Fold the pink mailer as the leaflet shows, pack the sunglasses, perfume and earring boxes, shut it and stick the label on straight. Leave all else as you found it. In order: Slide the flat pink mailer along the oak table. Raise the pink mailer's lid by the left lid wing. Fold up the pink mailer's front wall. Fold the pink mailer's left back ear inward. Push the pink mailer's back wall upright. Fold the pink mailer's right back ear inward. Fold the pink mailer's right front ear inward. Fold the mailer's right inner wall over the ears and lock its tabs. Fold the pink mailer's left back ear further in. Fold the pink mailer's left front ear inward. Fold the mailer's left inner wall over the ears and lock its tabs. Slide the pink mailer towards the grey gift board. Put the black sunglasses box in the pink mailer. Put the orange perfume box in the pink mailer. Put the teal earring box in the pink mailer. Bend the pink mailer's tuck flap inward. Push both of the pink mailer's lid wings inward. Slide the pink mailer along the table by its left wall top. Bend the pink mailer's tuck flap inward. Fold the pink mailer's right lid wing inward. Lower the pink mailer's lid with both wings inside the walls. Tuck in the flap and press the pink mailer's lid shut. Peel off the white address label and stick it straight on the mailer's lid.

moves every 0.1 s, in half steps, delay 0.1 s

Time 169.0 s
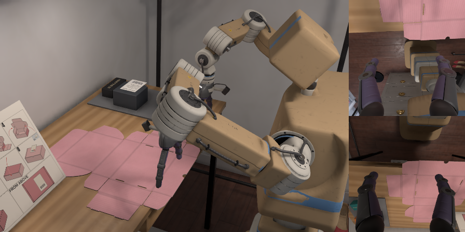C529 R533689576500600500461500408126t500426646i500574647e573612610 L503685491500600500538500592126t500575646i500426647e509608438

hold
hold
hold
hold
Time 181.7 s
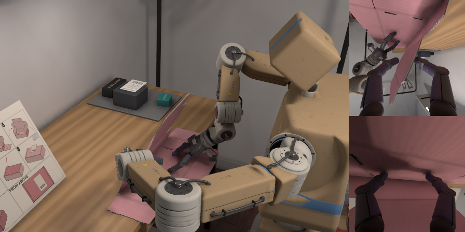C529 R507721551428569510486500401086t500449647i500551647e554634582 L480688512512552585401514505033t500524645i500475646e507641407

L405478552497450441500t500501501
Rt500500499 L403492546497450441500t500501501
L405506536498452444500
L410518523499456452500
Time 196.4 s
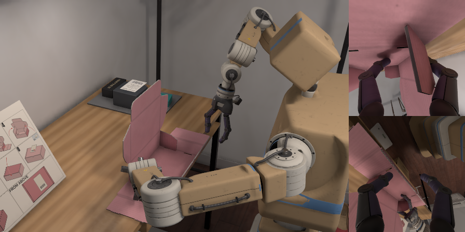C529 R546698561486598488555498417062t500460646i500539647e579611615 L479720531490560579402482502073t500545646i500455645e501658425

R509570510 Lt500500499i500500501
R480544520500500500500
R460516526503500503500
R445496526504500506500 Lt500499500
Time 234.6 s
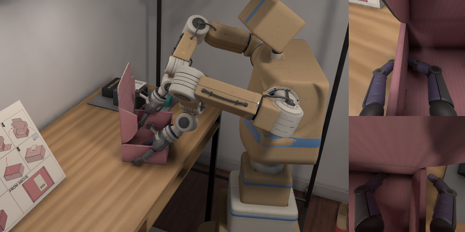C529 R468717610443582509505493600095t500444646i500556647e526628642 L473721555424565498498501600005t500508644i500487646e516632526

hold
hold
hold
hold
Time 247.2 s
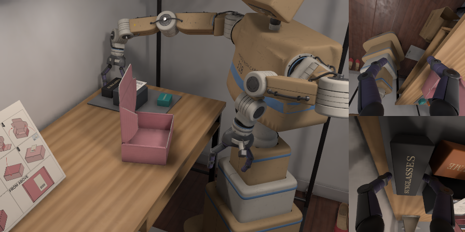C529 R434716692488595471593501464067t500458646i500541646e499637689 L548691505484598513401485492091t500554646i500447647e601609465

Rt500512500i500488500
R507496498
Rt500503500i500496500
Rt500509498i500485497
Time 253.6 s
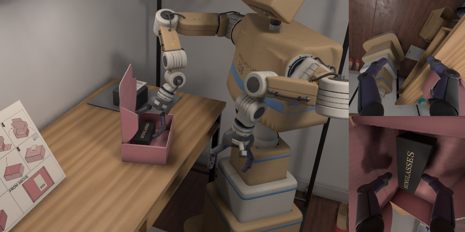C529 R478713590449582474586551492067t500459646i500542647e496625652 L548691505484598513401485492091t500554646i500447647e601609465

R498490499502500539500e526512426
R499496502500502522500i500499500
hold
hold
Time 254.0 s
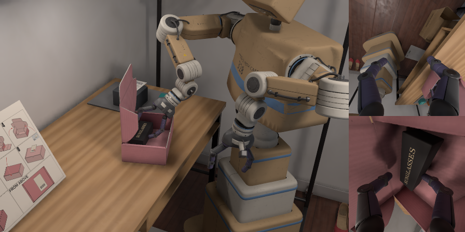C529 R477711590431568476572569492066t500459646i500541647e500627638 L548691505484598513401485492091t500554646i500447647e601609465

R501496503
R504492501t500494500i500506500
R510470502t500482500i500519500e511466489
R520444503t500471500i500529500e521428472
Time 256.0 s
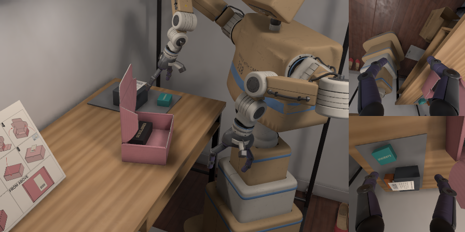C529 R487689653473595516433494426126t500427646i500572646e509590684 L548691505484598514402485492091t500554646i500447647e601609465

R450500592468578490500e521564636
R450502592469576490500e529558609
R451500590471576493500e535548588
R450500586471572493500e531550570
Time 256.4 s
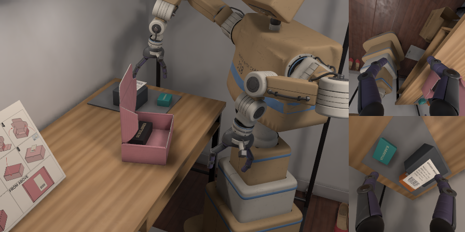C529 R476690671487599504404488476126t500427646i500572646e515602709 L548691505484598514402485492091t500554646i500447647e601609465

R449500588471574493500e525554557
R451504590471574493500
R453508585472572494500
R457518578474566494500
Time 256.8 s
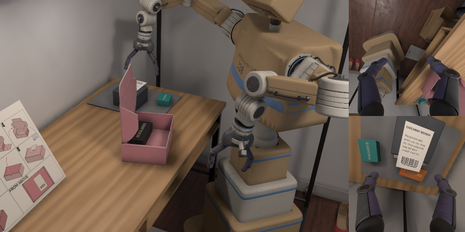C529 R466691690491599487405496532126t500427646i500572646e521613719 L548691505484598513402485492091t500554646i500447647e601609465

R473538549486542497500e497534507
R488552519496518500500e492540503
R497538501
hold
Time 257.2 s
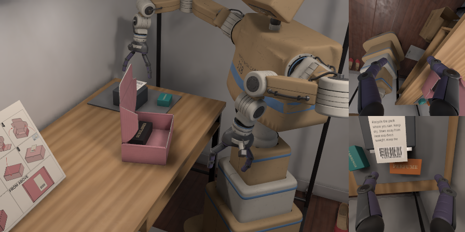C529 R462700696490598481414501550126t500427646i500572646e520618721 L548691505484598513401485492091t500554646i500447647e601609465

hold
hold
hold
hold
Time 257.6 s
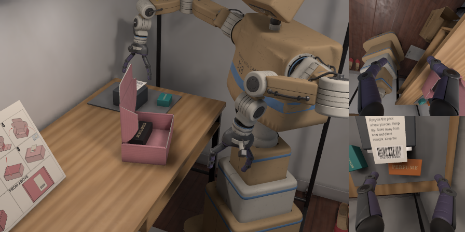C529 R462700696489598482413500550126t500427646i500572646e520620721 L548691505484598513401485492091t500554646i500447647e601609465

R503496497
hold
R503496497
hold
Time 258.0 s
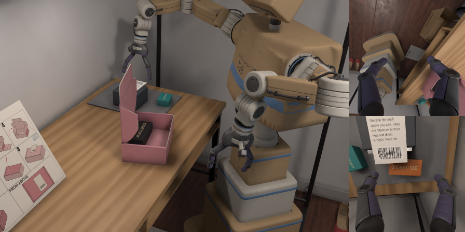C529 R462700696489598482413500550126t500427646i500572646e520620721 L548691505484598513401485492091t500554646i500447647e601609465

R503496499
hold
hold
hold
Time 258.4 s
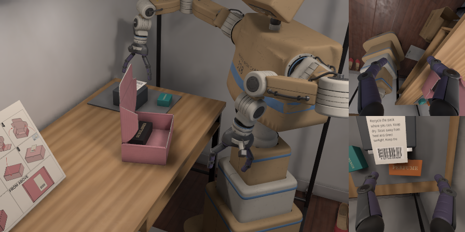C529 R462700696489598482413500550126t500427646i500572646e520620721 L548691505484598513401485492091t500554646i500447647e601609465

hold
hold
hold
hold
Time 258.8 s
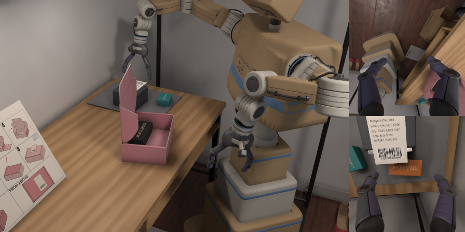C529 R462700696489598482413500550126t500427646i500572646e520620721 L548691505484598513401485492091t500554646i500447647e601609465

hold
hold
hold
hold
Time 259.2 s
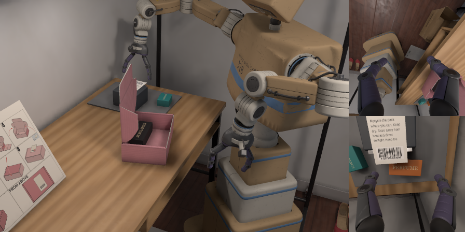C529 R462700696489598482413500550126t500427646i500572646e520620721 L548691505484598513401485492091t500554646i500447647e601609465

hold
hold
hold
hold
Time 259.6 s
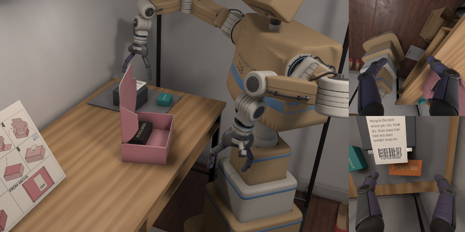C529 R462700696489598482413500550126t500427646i500572646e520620721 L548691505484598513401485492091t500554646i500447647e601609465

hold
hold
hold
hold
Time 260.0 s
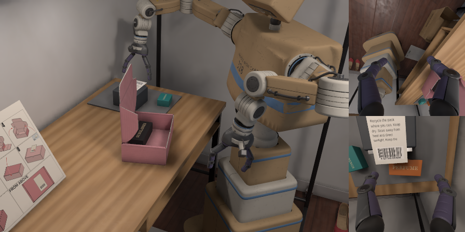C529 R462700696489598482413500550126t500427646i500572646e520620721 L548691505484598513401485492091t500554646i500447647e601609465

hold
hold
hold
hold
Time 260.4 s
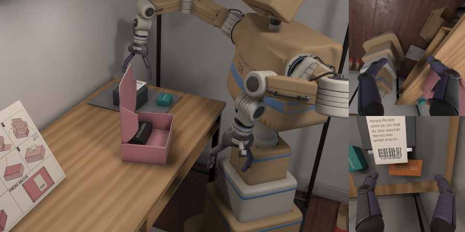C529 R462700696489598482413500550126t500427646i500572646e520620721 L548691505484598513401485492091t500554646i500447647e601609465

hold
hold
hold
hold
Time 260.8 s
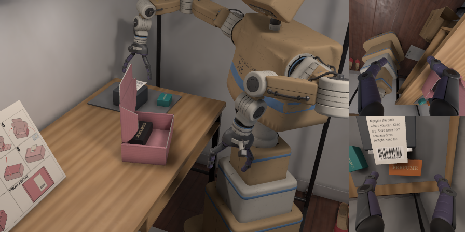C529 R462700696489598482413500550126t500427646i500572646e520620721 L548691505484598513401485492091t500554646i500447647e601609465

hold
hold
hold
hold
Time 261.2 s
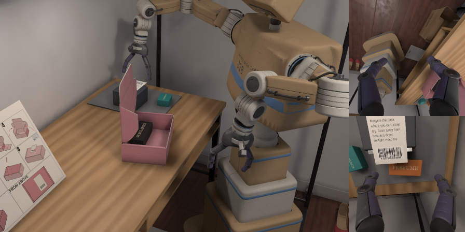C529 R462700696489598482413500550126t500427646i500572646e520620721 L548691505484598513401485492091t500554646i500447647e601609465

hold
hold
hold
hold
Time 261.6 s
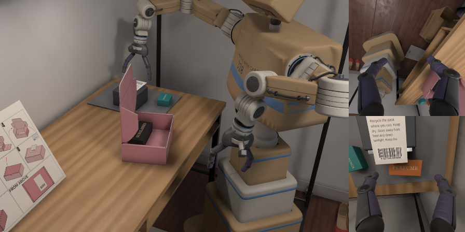C529 R462700696489598482413500550126t500427646i500572646e520620721 L548691505484598513401485492091t500554646i500447647e601609465

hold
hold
R503516493t500505499i500494500
R502538488
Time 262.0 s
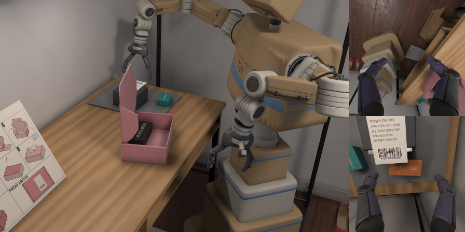C529 R462702695489598482413500550126t500428646i500571646e520620721 L548691505484598513401485492091t500554646i500447647e601609465

R501548485500502500500t500505500i500495500e488526493
R499546487t500504500i500497500e486528491
R500544489t500501501i500496501e487524489
R500538489t500507502i500487502e488516491
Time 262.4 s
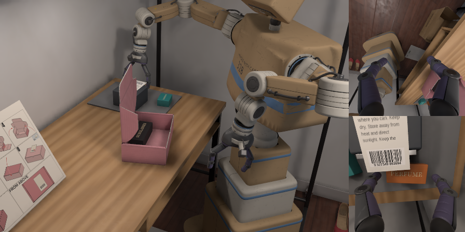C529 R461712692490598482414500551114t500434646i500565647e518625719 L548691505484598513402485492091t500554646i500447647e601609465

R500522494t500500501i500496501e492512493
Rt500507501i500489501
R503498499t500498499i500506499
hold
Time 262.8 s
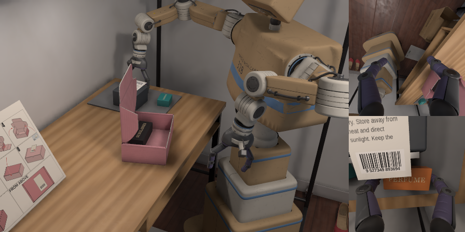C529 R461716692490598482414500551102t500438648i500557648e517627719 L548691505484598513401485492091t500554646i500447647e601609465

Ri500509498
Rt500508499i500494499
Rt500514499i500489499
Ri500488500
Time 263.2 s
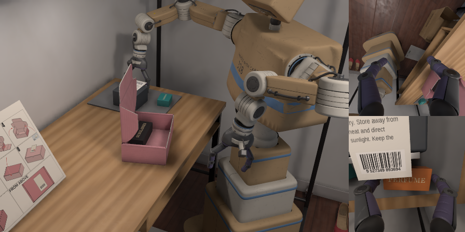C529 R461716692489598482414500551103t500440647i500560647e517627719 L548691505484598513401485492091t500554646i500447647e601609465

Rt500502500i500495501
Rt500511502i500478502
Rt500523500i500462498
Rt500528499i500457496
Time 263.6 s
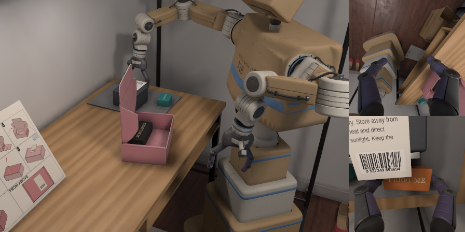C529 R461716692489598482414500551094t500444647i500555647e517627719 L548691505484598513401485492091t500554646i500447647e601609465

Rt500531497i500456494
hold
hold
R505494504
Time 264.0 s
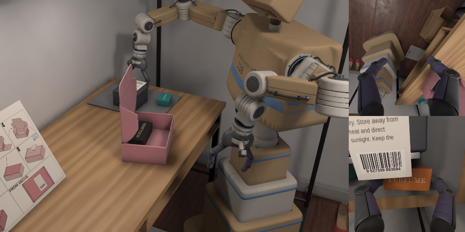C529 R461716692489598482414500551093t500446646i500555647e517627719 L548691505484598513401485492091t500554646i500447647e601609465

R514486518
R521468529
R523436524t500528498i500457495
R523410507500498500500
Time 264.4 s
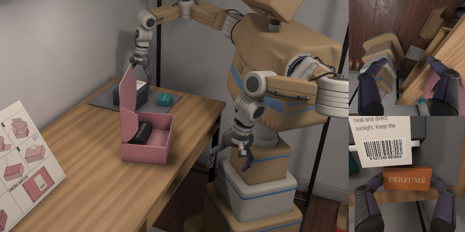C529 R464709696489598482414500551093t500446646i500555647e522626723 L548691505484598513401485492091t500554646i500447647e601609465

R525400490501492498500
R533408465501480498500t500527498i500458495
R546440424500456500500e494468489
R557472389500434500500e479470477
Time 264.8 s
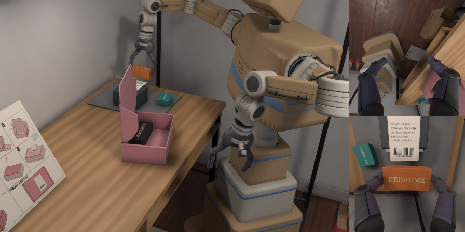C529 R469693692491598481409499541093t500445646i500555647e524622725 L548691505484598513401485492091t500554646i500447647e601609465

R564488372501422498500e464472465
R565494369501420498500e454470452
R566496367499420497500e446468439
R564498366499420497500e441466424
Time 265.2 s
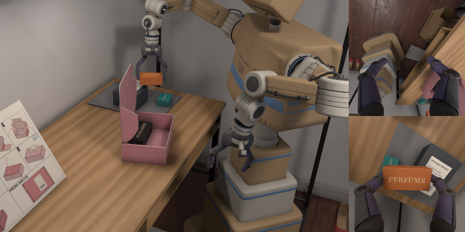C529 R482691665502598480401499487093t500445646i500555647e519616719 L548691505484598513401485492091t500554646i500447647e601609465

R556498365498422499500e438470406
R547496361498426499500e437472386
R535498364499430497500e443476369
R526500360499430497500e451482353
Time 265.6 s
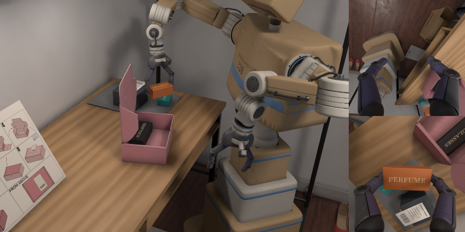C529 R493691637512598485422500438093t500445646i500555647e506610700 L548691505484598513401485492091t500554646i500447647e601609465

R513502359498434499500e467486346
R505500363496438499500i500459495e485490342
R505500365498440499500e505496337
R502500372497444501500
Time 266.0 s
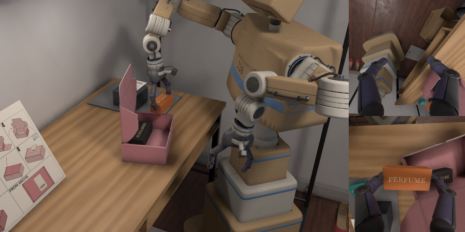C529 R495692608520598492460501408093t500445646i500555647e499606668 L548691505484598513401485492091t500554646i500447647e601609465

R502500394497454503500
R502500422497466503500
R501498464497482501500
R501498492
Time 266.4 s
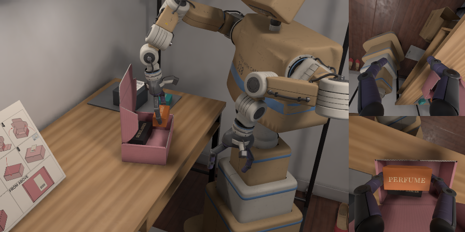C529 R495693587521598498490500401093t500445646i500555647e505607637 L548691505484598513402485492091t500554646i500447647e601609465

hold
hold
hold
hold
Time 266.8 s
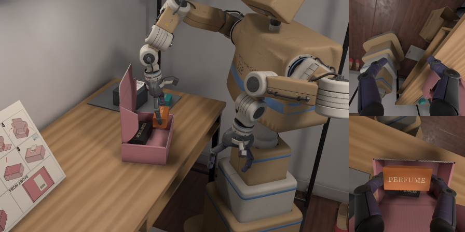C529 R495693587521598498490500400093t500445646i500555647e505607637 L548691505484598513402485492091t500554646i500447647e601609465

R502498507
R501498509
hold
hold
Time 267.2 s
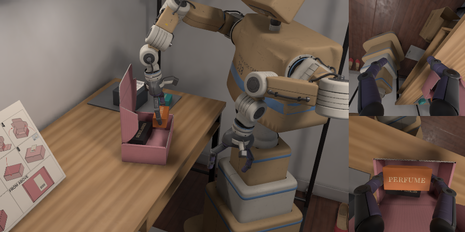C529 R495693588521598498490500401093t500445646i500555647e505607638 L548691505484598514402485492091t500554646i500447647e601609465

R503500503
R499522504
R494546504
R494564504
R497572503
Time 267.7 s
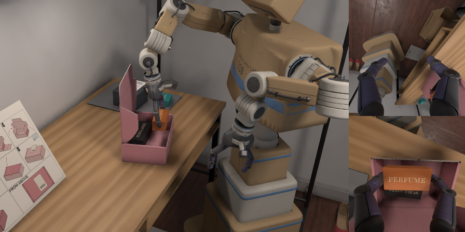C529 R494700588521598498490500401093t500445646i500555647e503613637 L548691505484598514402485492091t500554646i500447647e601609465

R499568504
R501560503
R501540503
R503522503
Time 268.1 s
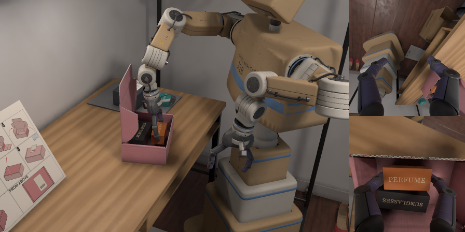C529 R493715588521598498490500400093t500445646i500555647e502622635 L548691505484598513402485492091t500554646i500447647e601609465

R501508503
hold
hold
hold
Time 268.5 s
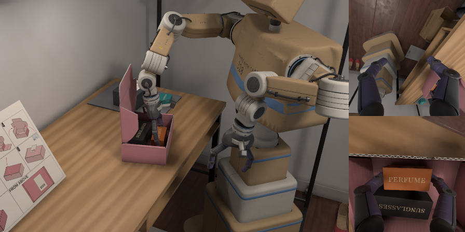C529 R493717588521598498490500401093t500445646i500555647e502623635 L548691505484598514402485492091t500554646i500447647e601609465

Rt500514500i500479500
Rt500499500i500500501
R503494503t500498500i500502500
R503488503t500496500i500504500
R505464504t500492500i500506500
